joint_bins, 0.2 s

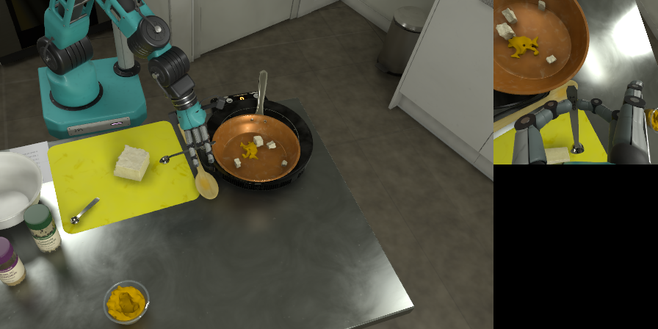R joints -32 20 110 -2 19 51, 471 296 1067, 42 30 -86, 89 -34 31, 5, tips 0 -13 108, 19 76 117, 0 7 109, -19 75 116. Camera 1239 61 2001, -57 26 -78, 32 94 9

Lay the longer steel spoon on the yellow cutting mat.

135 139 123 133 147 111 0 128 128 128 128 128 128 128 128 128 128 128 128
